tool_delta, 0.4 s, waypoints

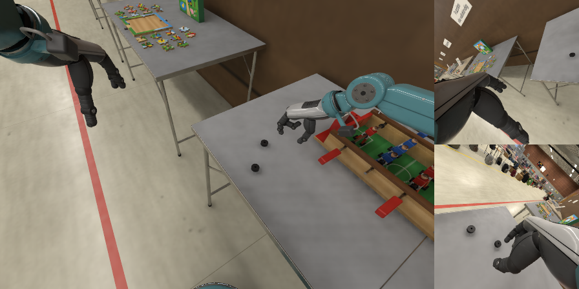R 221 435 390, 0 100 0, -80 0 60, 27, tips 15 18 124, 15 76 126, 6 43 74. L -214 237 305, 0 100 -3, -8 -3 -100, 96, tips 15 12 123, 21 -106 124, 4 -106 125. Base. Camera 555, 0 77 63, 100 0 0

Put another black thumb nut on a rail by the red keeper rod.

R501499500500500500501t501500500i500500500m500500500 L500501500500500500500 B549545500
